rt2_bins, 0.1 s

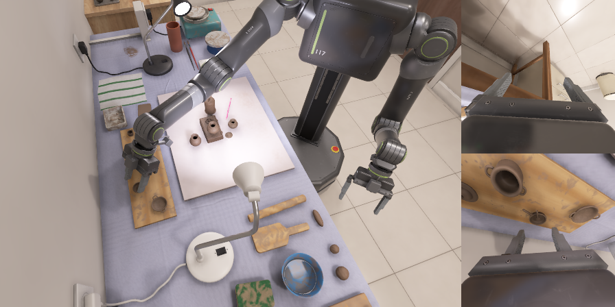R 797 -429 806, 51 -15 -85, 25 97 -1, 56. L 483 254 713, 50 0 -87, 0 100 0, 110. Camera 1001 3 1558, -49 -23 -84, -45 89 1

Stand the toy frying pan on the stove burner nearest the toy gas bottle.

0 128 128 128 130 130 132 125 128 128 128 128 128 128 0
